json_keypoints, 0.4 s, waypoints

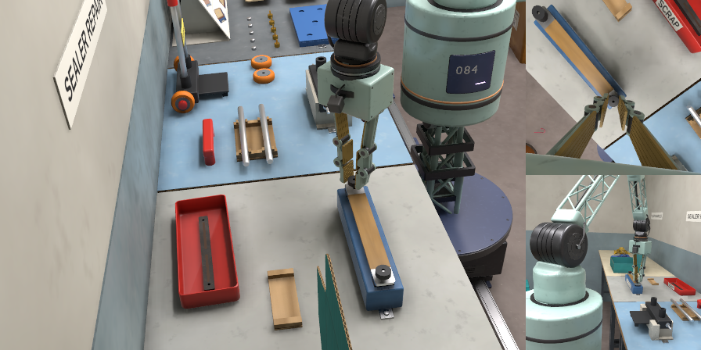R 612 -419 903, 0 0 -100, -74 -67 0, 25. Camera 1639 -638 1684, -80 3 -59, 9 99 -8
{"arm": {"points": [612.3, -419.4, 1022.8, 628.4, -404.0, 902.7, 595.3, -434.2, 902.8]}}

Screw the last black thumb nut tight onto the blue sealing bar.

{"arm": {"points": [611.1, -418.9, 1015.4, 627.5, -412.9, 895.4, 595.4, -424.9, 895.3]}}
